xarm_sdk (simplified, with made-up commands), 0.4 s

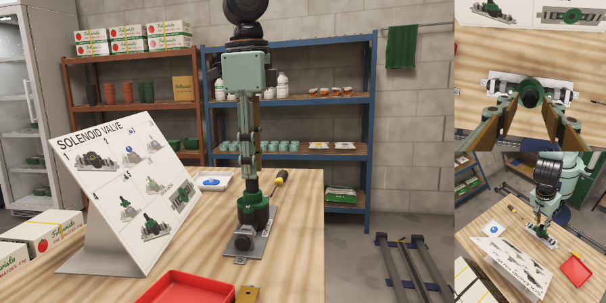R 670 246 158, 0 0 -100, 0 -100 0, 46. Camera 520 949 362, 27 -93 -23, -96 -27 -6
arm.set_servo_cartesian([670.0, 246.1, 158.1, 179.9, -0.1, 0.0])
arm.set_gripper_position(224)

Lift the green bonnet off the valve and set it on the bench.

arm.set_servo_cartesian([671.2, 246.4, 127.6, 180.0, -0.2, -0.1])
